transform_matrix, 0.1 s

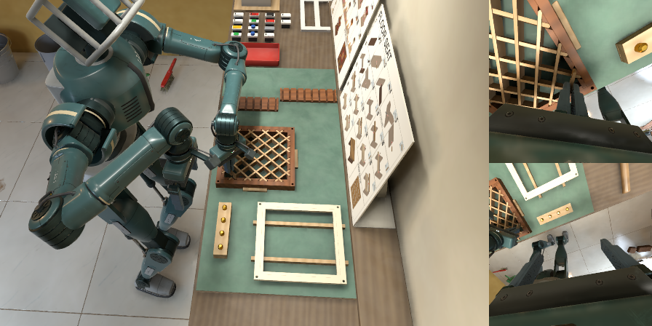R 360 -298 1188, 0 0 -100, 0 -100 0, 110. L 392 -30 918, -1 1 -100, -60 -80 0, 5. Base. Camera 638 -868 2057, -14 60 -79, 98 20 -2
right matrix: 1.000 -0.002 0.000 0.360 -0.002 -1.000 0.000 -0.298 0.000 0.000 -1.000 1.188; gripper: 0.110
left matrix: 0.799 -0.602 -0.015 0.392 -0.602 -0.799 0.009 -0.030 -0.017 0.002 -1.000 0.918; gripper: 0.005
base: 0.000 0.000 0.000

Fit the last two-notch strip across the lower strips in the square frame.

left matrix: 0.799 -0.602 -0.015 0.393 -0.602 -0.799 0.016 -0.030 -0.021 -0.004 -1.000 0.915; gripper: 0.000
